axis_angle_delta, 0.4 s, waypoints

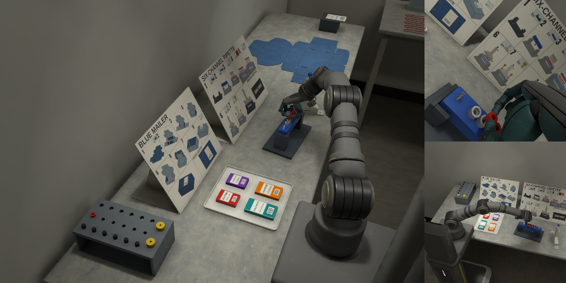R 313 -509 120, -7 0 -100, 99 -12 -7, 4, tips 16 27 90, 17 49 92, 5 37 53. Base. Camera 104 736 991, 30 -72 -63, -92 -40 2

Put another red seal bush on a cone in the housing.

position: 0.3 0.1 -0.7; rotation: 0.41 0.91 0.03 4.0; gripper: 0.0; thumb: 0.1 0.6 -0.2; index: 0.0 -0.7 -0.4; middle: 0.0 0.0 0.0
